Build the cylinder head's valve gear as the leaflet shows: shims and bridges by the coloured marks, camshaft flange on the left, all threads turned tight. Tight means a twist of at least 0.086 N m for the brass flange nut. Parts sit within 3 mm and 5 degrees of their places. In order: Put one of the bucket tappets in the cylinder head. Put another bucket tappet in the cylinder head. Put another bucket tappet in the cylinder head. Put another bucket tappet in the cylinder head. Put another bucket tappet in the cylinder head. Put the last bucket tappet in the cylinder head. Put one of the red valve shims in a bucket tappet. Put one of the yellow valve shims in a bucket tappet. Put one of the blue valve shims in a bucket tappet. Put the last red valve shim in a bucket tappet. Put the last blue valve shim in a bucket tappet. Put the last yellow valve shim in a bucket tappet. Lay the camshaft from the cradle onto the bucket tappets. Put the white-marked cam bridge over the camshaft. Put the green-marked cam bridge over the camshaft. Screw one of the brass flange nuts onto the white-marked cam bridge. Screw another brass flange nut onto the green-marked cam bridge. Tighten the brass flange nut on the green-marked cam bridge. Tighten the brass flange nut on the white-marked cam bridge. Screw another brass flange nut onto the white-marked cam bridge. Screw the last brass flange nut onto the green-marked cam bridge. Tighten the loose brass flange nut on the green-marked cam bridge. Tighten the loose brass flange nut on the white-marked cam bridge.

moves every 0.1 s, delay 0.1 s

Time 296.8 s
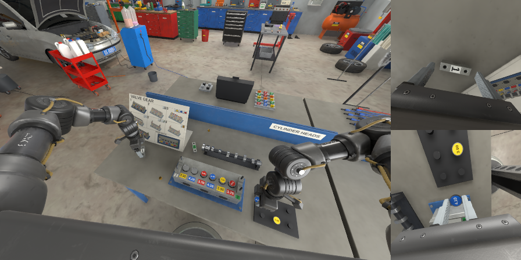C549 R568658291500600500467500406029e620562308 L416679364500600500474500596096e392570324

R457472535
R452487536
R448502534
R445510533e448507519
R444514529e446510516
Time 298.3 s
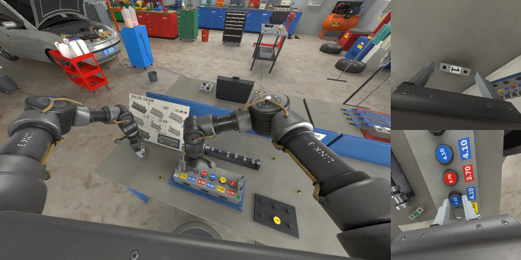C549 R501662323500600500467500406029e555566322 L416679364500600500474500596096e392569324

hold
hold
R499503500
R500507500
R500507500
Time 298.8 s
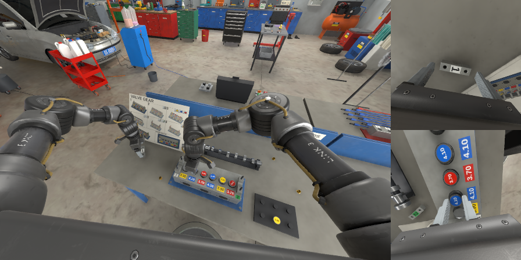C549 R501663323500600500467500406029e555567322 L416679364500600500474500596096e392569324

R500504500
R500502500
R500501500501500500510
hold
hold
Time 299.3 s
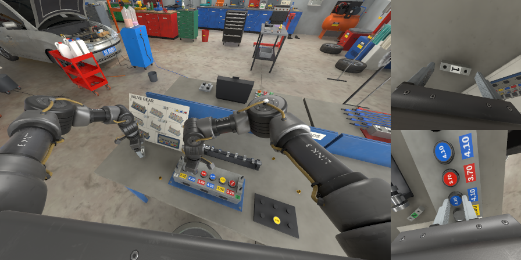C549 R501664324500600501467501406036e555568322 L416679364500600500474500596096e392569324

hold
hold
hold
R501498499
R504491498e503489502
R509483497e511485503
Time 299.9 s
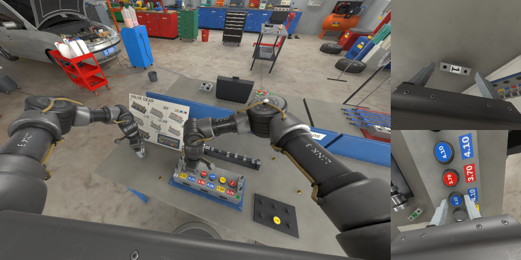C549 R501663323500600501467501406039e555567322 L416679364500600500474500596096e392569324

R526480492e527485504
R543481485e543485504
R556484480
R559486476
R559487475
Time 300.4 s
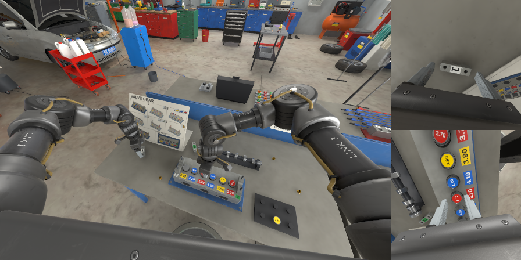C549 R522654316500600501467501406039e576559323 L416679364500600500474500596096e391569324

R558488474499500500500
R557488472e554489488
R557489472e553488485 Le501498500
R556493470
R556500469
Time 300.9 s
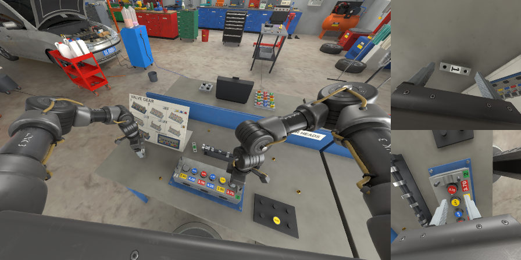C549 R550650302499600501467500406039e603556317 L416680364500600500474500596096e392570324

R553513469
R550526470
R546533469
R545533469
R545534468e550527449
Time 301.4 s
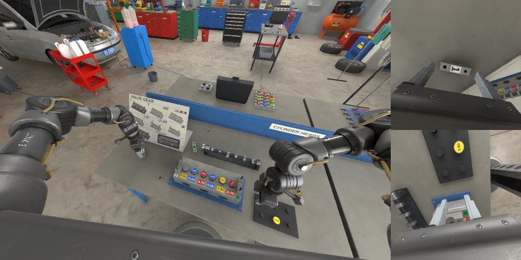C549 R575661287500600500467500406039e629568299 L416680364500600500474500596096e392570324

R545533468
R542531469
R537529472
R525524480
R513518489
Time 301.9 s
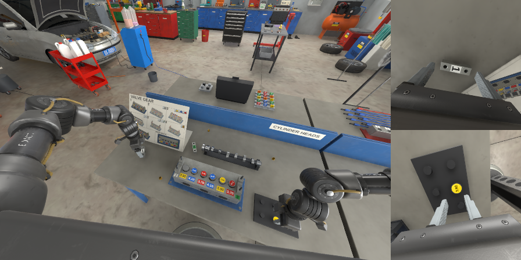C549 R594676273500600500467500406039e649577272 L416679364500600500474500596096e391570325

R504510496500500500500
R501504500
hold
hold
hold
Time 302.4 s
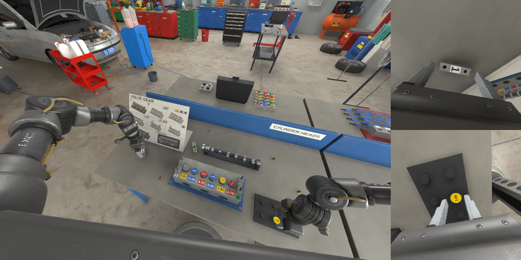C549 R595679272500600500467500406039e650578269 L416679364500600500474500596096e392570324

R500506500
R500511500
R500511500
R499506500
R500503500
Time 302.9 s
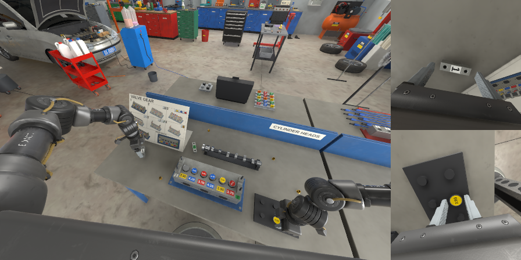C549 R595683272500600500467500406039e650580268 L416679364500600500474500596096e392570324

R500501499500500500488
hold
hold
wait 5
R500498501
R498490503
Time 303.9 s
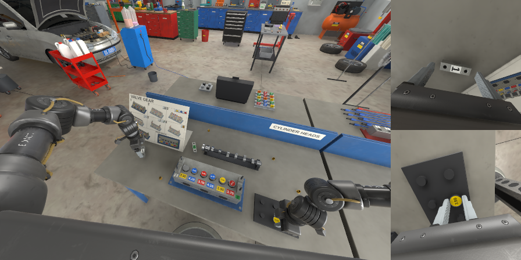C549 R595683272500600500467500406029e650581268 L416679364500600500474500596096e392570324

R493481507
R481472518e485487535
R470467528e472483554
R462464536e462478564
R459464538e456475562
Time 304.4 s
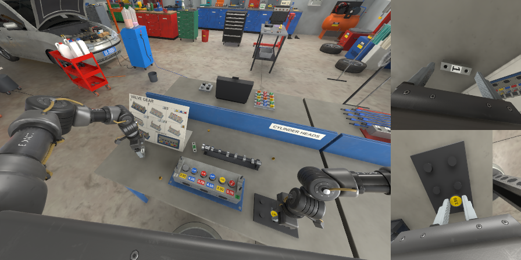C549 R587671280499600500467500406029e640573287 L416679364500600500474500596096e391570325

R458465536e455473555
R458465533e452470548
R456464531e453467542
R455466531e453466536
R452478531e450477530
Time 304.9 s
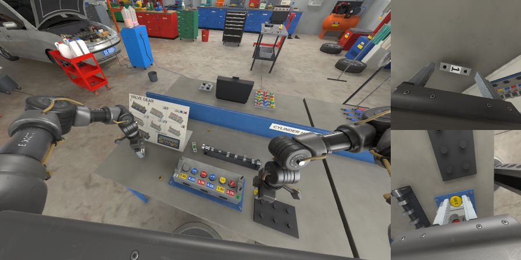C549 R565653297500600500467500406029e617558310 L416679364500600500474500596096e392570324

R448490532e444480529
R446502530e443488525
R446508529
R444511526
R442510525
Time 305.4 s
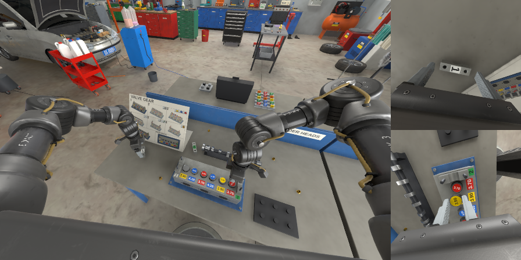C549 R539651312500600500467500406029e590555321 L416679364500600500474500596096e392570324

R442510522
R441510521e444510505
R440511518e440509502
R439511517e440509498
R443511514e444515495
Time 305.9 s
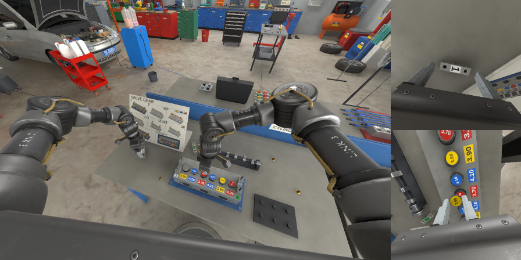C549 R510657323500600500467500406029e560560323 L416680364500600500474500596096e392570324

R448509512e450515492
R463511507
R478511504
R492509501
hold
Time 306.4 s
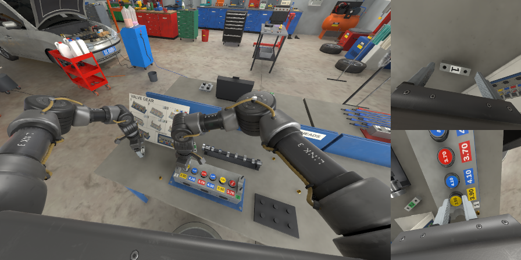C549 R490661327500600500467500406029e544565320 L416679364500600500474500596096e392569324

hold
hold
hold
R500503501
R500506501
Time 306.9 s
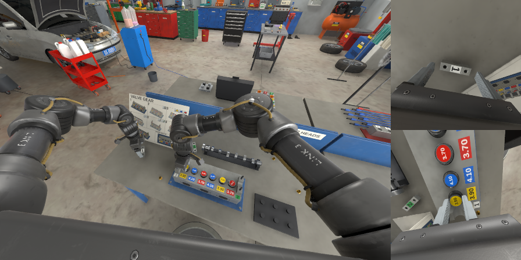C549 R490662327500600500467500406029e544566320 L416679364500600500474500596096e392569324

R500507500
R501504500
R501502500
R500501500500500500510
hold
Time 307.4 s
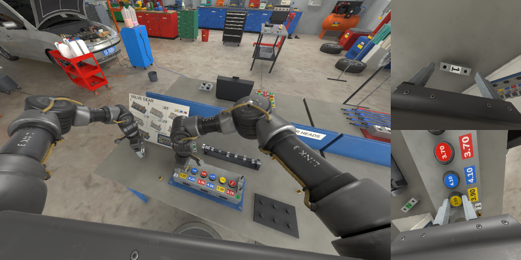C549 R490664327500600500467500406029e543567320 L416679364500600500474500596096e392569324

hold
hold
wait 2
R501498500
R504491501
R510484504500500500519
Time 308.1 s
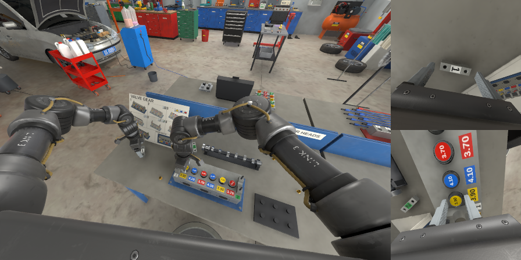C549 R490664327500600500467500406039e544566320 L416679364500600500474500596096e392569324

R527486512
R545494519
R558503525
R562508527e549497505
R561510526
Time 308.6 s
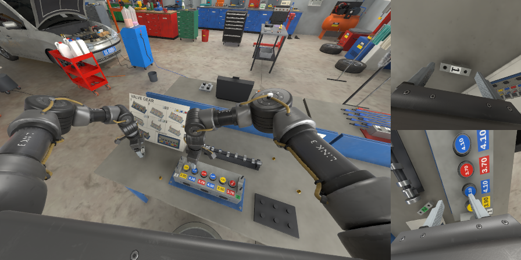C549 R509661336500600500467500406058e563563324 L416679364500600500474500596096e392569324

R560509526
R560510526
R560510526
R557509524e534499495
R552509522e527499495
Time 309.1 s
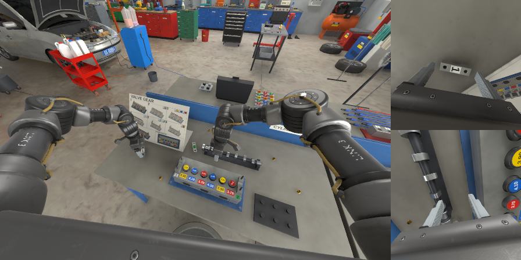C549 R539666349500600500467500406058e585564322 L416679364500600500474500596096e392569324

R536510516
R520511509
R507508503
hold
R500500500
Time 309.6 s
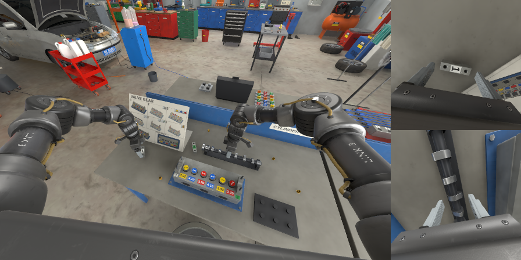C549 R552671354500600500467500406058e589565321 L416679364500600500474500596096e392569324

hold
hold
R500510500
R501520500
R501524500
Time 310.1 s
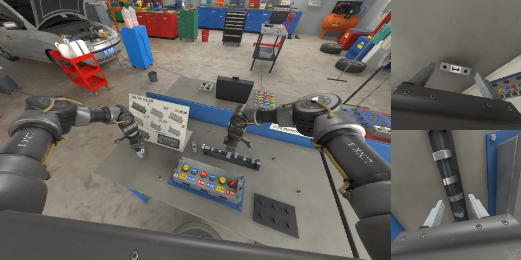C549 R552673355500600500467500406058e588568321 L416679364500600500474500596096e392570324

R500519500
R500513500
R500507500500500500460
R501503500500500500460
R500501499500500500460
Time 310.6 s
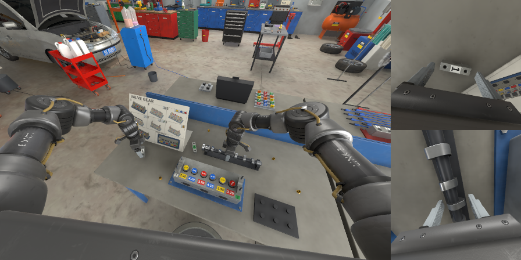C549 R552680355500600500467500406049e586573320 L416679364500600500474500596096e392569324

R500500499500500500460
R500500499500500500490
R500500499500500500490
R500500499500500500490
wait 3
R500499500
R500493500
R500485499
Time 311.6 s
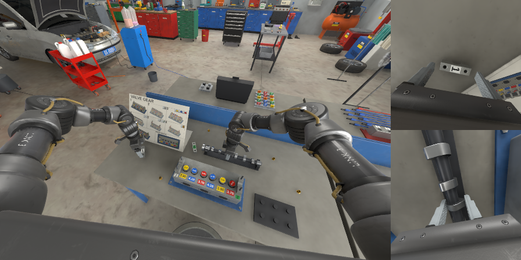C549 R552680355500600500467500406040e587573320 L416679364500600500474500596096e392570324

R499470499
R496457498e510467502
R490444492e510460503
R484444485e508460501
R477450479
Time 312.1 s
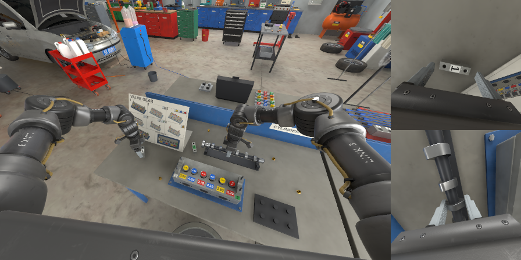C549 R550665352500600500467500406040e590559320 L416679364500600499474501596096e391569324

R473459475
R469465472
R467467471
R466469469
R466469468
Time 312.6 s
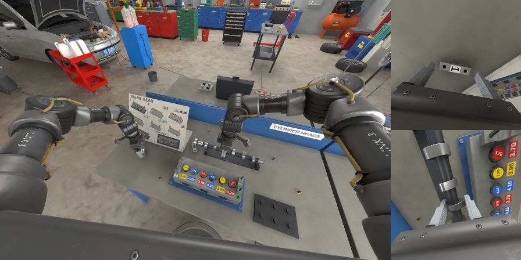C549 R536648339500600500466500406040e586550321 L416679364500600499474501596096e392569324

R466470468e478483503 Le500499500
R466471468e475479502
R465477468e470481502
R465487467e465484501
R472508474e467496501
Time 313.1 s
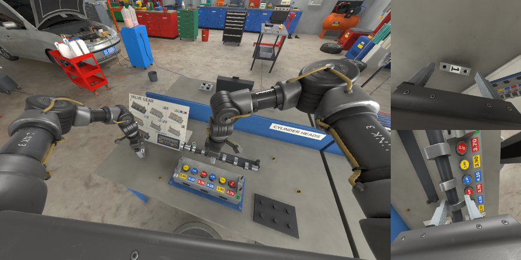C549 R520638324500600500466500406040e573543323 L416680364500600500474500596096e392569324

R481527482
R492534492
R498531497
R502522499e499523501
R501513499
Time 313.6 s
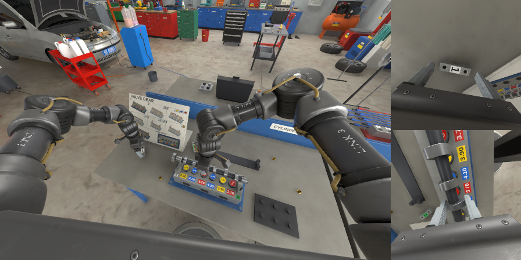C549 R513652318500600500467500405040e566554323 L416679364500600500474501596096e392569324

R499503498
hold
hold
hold
hold
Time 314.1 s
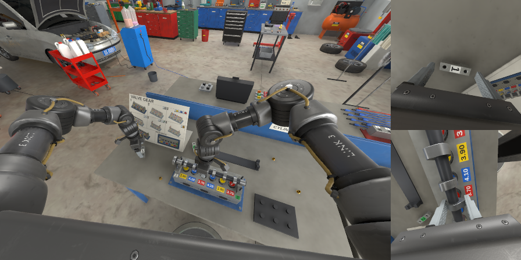C549 R513656318500600500467500406040e566557324 L416680364500600500474500596096e392570324

hold
hold
R500494498
hold
hold
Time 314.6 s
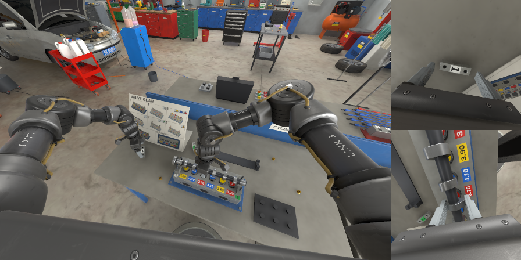C549 R513656318500600500467500406040e566557324 L416680364500600500474500596096e392570324

hold
R500497499
R500500499501501500500
R500502499
R500502499 L500501499
R500502499 L501509499
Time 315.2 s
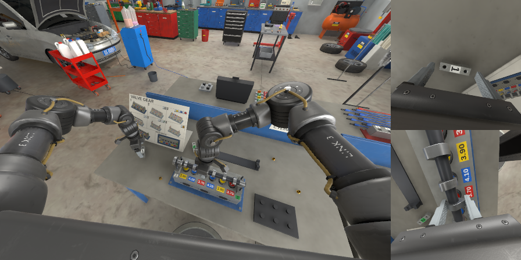C549 R513659318500600500466500406040e566559323 L416680364500600500474500596096e392570324

R500502499 L502517500
R500502499 L502516500
R500501499 L502509500501500500476
R500500499 L500503499
R500498499
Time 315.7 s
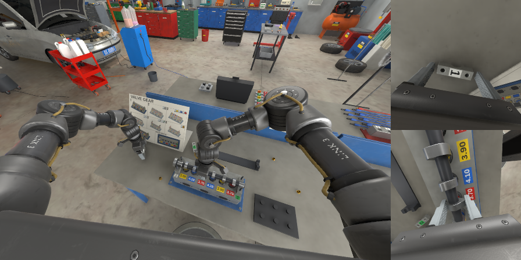C549 R513662318500600500466500406040e566562323 L417686364500600500474500596094e394574324

hold
R499500499500500500517
hold
R500499499
L500500500500500500493
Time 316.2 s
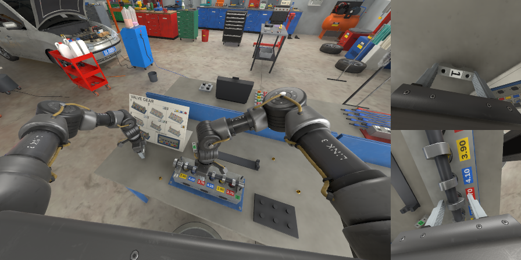C549 R513662318500600500467500406057e565563324 L417686364500600500474500596078e394574325

L501498500500500500504
L502489499500501500500
R500498499 L506478497500502500500
R500489499 L519467490500505500500
R501478500500499500472 L534462482500509500500
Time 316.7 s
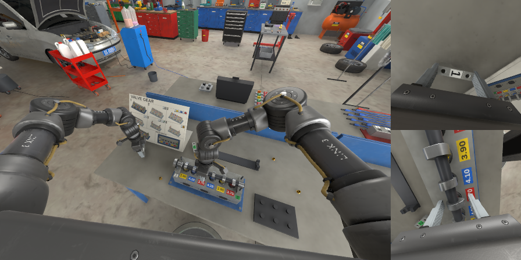C549 R513661318500600500467500406057e566562323 L420679363500600500477500597078e392569324

R503462502500495500500 L546463476500512500500
R506452504500489500500 L552467472499514500500
R510461509500476500500e510462499 L555470471499514500500e519481512
R515480513500464499500 L555471471499514500500e526481514
R517499516500458499500 L554471471499514500500e529482514
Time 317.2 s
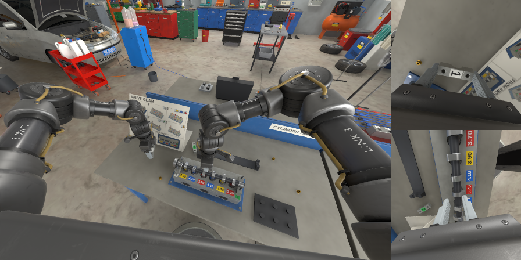C549 R517644321500600500496500400029e570546324 L444662350500600500499500600078e398559329

R517509518500456500500 L555471471499515500500e535483515
R518516517500456500500 L554472471500515500500e539483514
R518516517500456500500 L554473472500514500500
R517519516500457500500 L552478472499514500500
R516521515500458500500 L547484475499513500500
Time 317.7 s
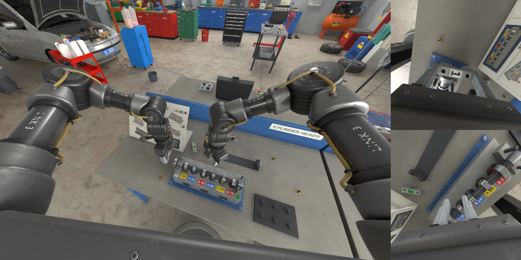C549 R525651330500600500566500425029e575547323 L471649336500600500524500597078e418551335

R516524516500458500500 L534494481500509500500
R516525516500458500500e500509500 L521502488500505500500
R515527516500458500500e504514501 L509505494
R514526516500459500500e509523499 Le503502501
R515525515501462500500e511527499
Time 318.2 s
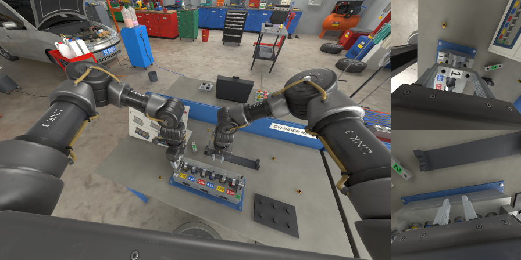C549 R533664338500600499599500487029e577554323 L482648330500600500533500595078e428551337

R514524512501466500500e509524498
R511518509500473500500e506518498
R507512506500481500500
R503505504
hold
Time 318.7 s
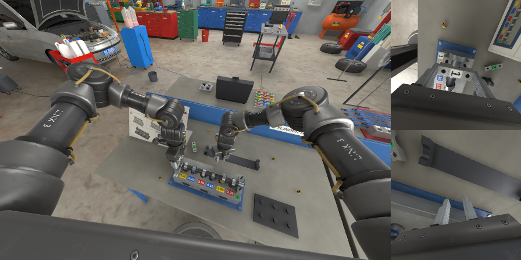C549 R538672342500600500596500527029e580562323 L481648330500600500533500595078e428552337

R499499500
hold
hold
R500500500500499500500
L500500500
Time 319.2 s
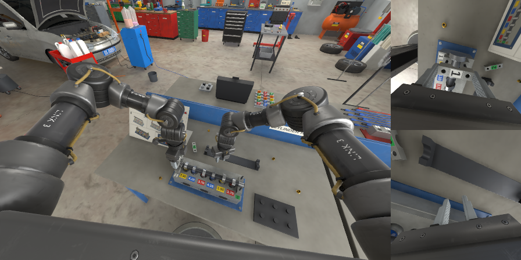C549 R538672342500600500596500527029e579562323 L481648330500600500533500595078e428552337

L500503500500501500500
L500507500
L500510500
L500512500500500499500
L500512500
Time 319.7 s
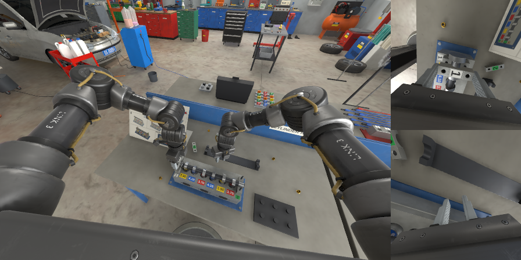C549 R538672342500600500596500528029e579562323 L481652330500600500533500594078e428555337

L500512499
L500512500
L500512500e504507500
L500508500
L500504499500500500514
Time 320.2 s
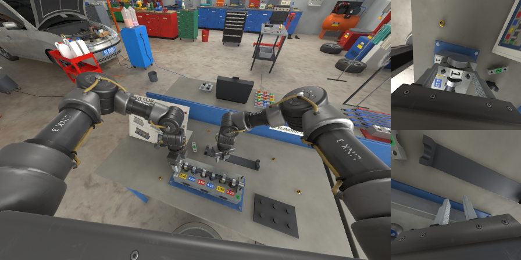C549 R538672342500600500596500528029e580562323 L481658330500600500533500594078e429558337

hold
hold
L500500500
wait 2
L500498500
L500489500
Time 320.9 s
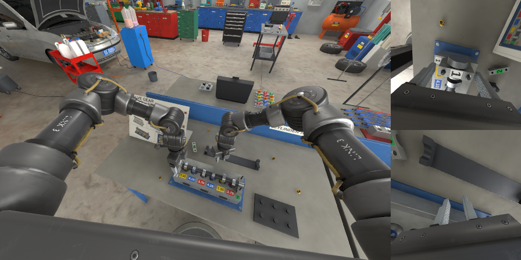C549 R538672342500600500596500528029e580562323 L481658330501600500533500594092e429559337

L499477500500498500504
L493466501500489500500
L486463501500477500500
L478478502500466501500
L474497503500459501500e475497496
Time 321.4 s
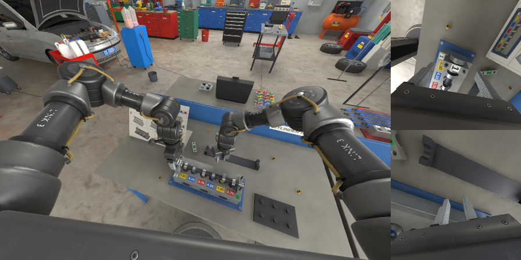C549 R538672342500600500596500528029e579562323 L476644331500600500506500600096e421550336

L473510503499457500500
L475512503500460500500
L481510502500470500500
L487507501500479500500
L494503500500489500500
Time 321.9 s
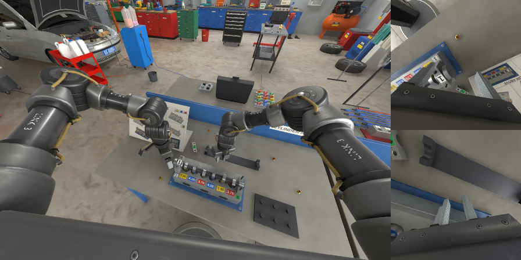C549 R538672342500600500596500528029e580562323 L466649332500600500449500586096e411554334

hold
hold
B500500499
B504500491
B510500477
